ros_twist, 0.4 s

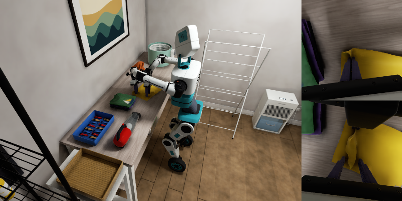R 394 22 27, 4 0 -100, 2 -100 0, 50. L 519 28 18, -4 0 -100, 2 -100 0, 3. Base. Camera -175 1373 1111, 29 -73 -62, -93 -37 0

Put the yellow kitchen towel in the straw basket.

right_twist: {linear: {x: 0.000, y: 0.000, z: 0.023}, angular: {x: 0.00, y: 0.00, z: 0.00}}
right_gripper: {position: 0.050}
left_twist: {linear: {x: 0.000, y: 0.000, z: 0.000}, angular: {x: 0.00, y: 0.00, z: 0.00}}
left_gripper: {position: 0.000}
cmd_vel: {linear: {x: 0.000, y: 0.000}, angular: {z: 0.000}}
